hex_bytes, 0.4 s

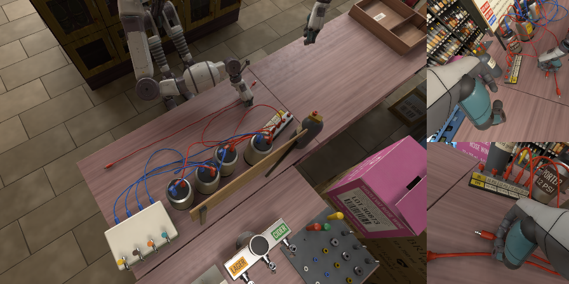R 239 1185 784, 13 99 6, 47 -1 -88, 0, tips 25 46 132, 29 64 135, 9 53 89. L 495 862 943, 0 100 0, 11 0 99, 11, tips 24 -36 133, 26 -80 135, 9 -55 93. Base. Camera 1184, 4 91 40, 100 -4 0

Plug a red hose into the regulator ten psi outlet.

8167FE73D800800800FFF7FC7B68387F383F8368018027B9800800800800800800E95800800800800800800800800800800800800
